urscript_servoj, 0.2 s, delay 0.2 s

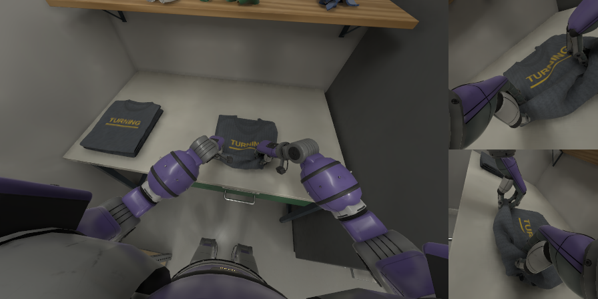R joints 22 29 -33 96 43 -57 -19, 412 -101 837, 0 0 -100, 68 74 1, 3, tips 22 41 123, 20 60 126, 4 56 124, -12 52 120. L joints 18 20 -38 103 0 -68 39, 415 87 837, 1 0 -100, -100 7 -1, 10, tips 14 -34 125, 22 -58 126, 4 -59 126, -13 -52 121. Torso joints 538. Base. Head 9 57. Camera 75 10 1419, 53 8 -84, 15 -99 0
servoj([0.3795, 0.4993, -0.5721, 1.6800, 0.7478, -0.9913, -0.3320]) # right
rq_move(248) # right
set_thumb([0.022, 0.041, 0.123]) # right
set_index([0.020, 0.060, 0.126]) # right
set_middle([0.004, 0.056, 0.124]) # right
set_ring([-0.012, 0.052, 0.120]) # right
servoj([0.3091, 0.3553, -0.6548, 1.7899, -0.0054, -1.1781, 0.6801]) # left
rq_move(228) # left
set_thumb([0.014, -0.034, 0.125]) # left
set_index([0.022, -0.058, 0.126]) # left
set_middle([0.004, -0.059, 0.126]) # left
set_ring([-0.013, -0.052, 0.121]) # left
set_torso([0.538])
set_base([0.000, 0.000, 0.0000])
set_head([0.1504, 1.0004])

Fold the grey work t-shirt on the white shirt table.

servoj([0.3781, 0.4986, -0.5743, 1.6788, 0.7476, -0.9951, -0.3297]) # right
rq_move(255) # right
set_thumb([0.019, 0.068, 0.110]) # right
set_index([0.020, 0.039, 0.118]) # right
set_middle([0.005, 0.051, 0.121]) # right
servoj([0.3085, 0.3545, -0.6558, 1.7876, -0.0048, -1.1805, 0.6798]) # left
rq_move(255) # left
set_thumb([0.017, -0.052, 0.119]) # left
set_index([0.021, -0.048, 0.122]) # left
set_middle([0.004, -0.054, 0.124]) # left
set_ring([-0.012, -0.052, 0.121]) # left
set_base([0.000, 0.000, -0.0002])
